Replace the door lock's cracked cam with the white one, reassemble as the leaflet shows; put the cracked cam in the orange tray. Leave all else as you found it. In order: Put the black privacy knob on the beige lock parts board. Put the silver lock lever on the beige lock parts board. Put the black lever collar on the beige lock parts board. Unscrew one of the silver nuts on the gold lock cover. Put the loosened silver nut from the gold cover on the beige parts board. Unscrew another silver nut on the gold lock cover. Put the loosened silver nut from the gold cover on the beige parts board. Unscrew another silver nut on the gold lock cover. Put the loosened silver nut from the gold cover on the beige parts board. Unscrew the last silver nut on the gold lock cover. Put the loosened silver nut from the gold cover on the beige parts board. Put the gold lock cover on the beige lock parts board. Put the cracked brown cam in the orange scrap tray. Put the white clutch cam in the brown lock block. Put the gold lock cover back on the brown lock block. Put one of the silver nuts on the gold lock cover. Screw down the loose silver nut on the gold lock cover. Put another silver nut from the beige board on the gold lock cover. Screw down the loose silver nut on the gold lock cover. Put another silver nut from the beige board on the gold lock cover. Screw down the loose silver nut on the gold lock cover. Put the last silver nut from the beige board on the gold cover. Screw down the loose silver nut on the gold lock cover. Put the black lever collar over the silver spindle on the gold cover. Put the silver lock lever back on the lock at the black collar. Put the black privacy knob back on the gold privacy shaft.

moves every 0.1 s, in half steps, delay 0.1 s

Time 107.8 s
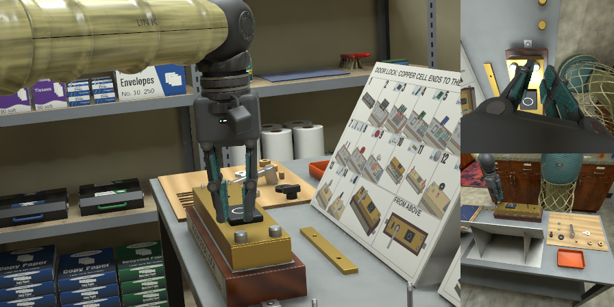C512 R497561459500600501401500511023e421499365

hold
R498500502500500498500
R498500502
hold
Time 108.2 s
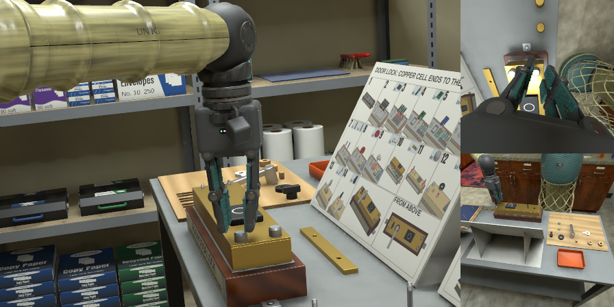C512 R497563458501600500401501513023e421500365

hold
R502506502
R504514501498498500500
R504518501
R500518502
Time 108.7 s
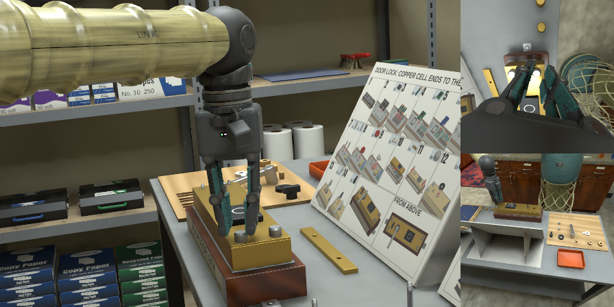C512 R498565459501600499401501512023e422500365

R498510502
hold
R500500502
R500500502500500500478
